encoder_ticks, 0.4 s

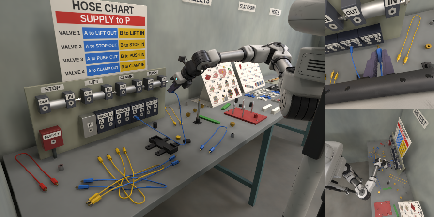R joints 48 108 -83 126 -114 69 77, 751 151 225, 68 15 -71, 21 -98 -1, 12. Torso joints 610. Base. Camera -50 710 504, 79 -50 -36, -53 -85 2
2592,3279,1102,3483,748,2838,2921,12,610,0,0,2048

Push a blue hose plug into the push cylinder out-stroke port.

2454,3251,1103,3347,730,2899,2903,0,610,0,0,2048
